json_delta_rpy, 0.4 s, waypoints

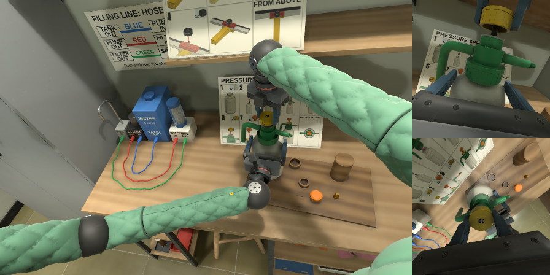R 826 -314 295, 0 0 -100, -43 -90 0, 48. L 821 -315 183, 100 -1 1, -1 -100 0, 105. Base. Camera 276 -404 842, 59 35 -73, 31 -93 -19

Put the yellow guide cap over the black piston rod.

{"right": {"position": {"x": -0.1, "y": -0.1, "z": -9.4}, "rotation": {"roll": 0.0, "pitch": 0.4, "yaw": -0.1}, "grip": 0.35}, "left": {"position": {"x": 0.2, "y": 0.6, "z": -2.2}, "rotation": {"roll": -0.5, "pitch": 0.4, "yaw": 0.2}, "grip": 0.82}, "base": {"forward": -0.1, "left": -0.1, "turn_left": 0.0}}
